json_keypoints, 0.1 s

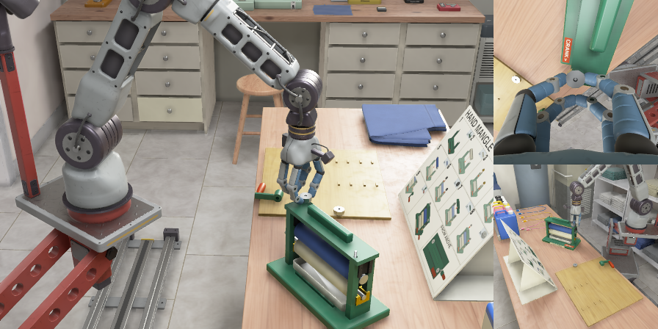R 499 -470 195, 0 0 -100, -99 13 0, 22, tips 19 -19 145, 18 19 145, -18 4 141, -18 -5 141. Base. Camera -551 -1165 947, 68 55 -47, 63 -78 -1
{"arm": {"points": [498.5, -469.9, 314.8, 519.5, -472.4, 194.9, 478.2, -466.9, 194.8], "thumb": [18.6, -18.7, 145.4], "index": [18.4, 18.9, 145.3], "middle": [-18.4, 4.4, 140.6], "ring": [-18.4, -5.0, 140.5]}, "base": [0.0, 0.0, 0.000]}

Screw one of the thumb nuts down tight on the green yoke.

{"arm": {"points": [500.4, -470.0, 316.8, 513.4, -473.3, 196.9, 488.3, -466.3, 196.8], "thumb": [18.1, 14.3, 127.3], "index": [18.4, -26.9, 115.3], "middle": [-18.4, -24.3, 119.8], "ring": [-18.4, 23.7, 119.9]}, "base": [0.0, 0.1, 0.000]}
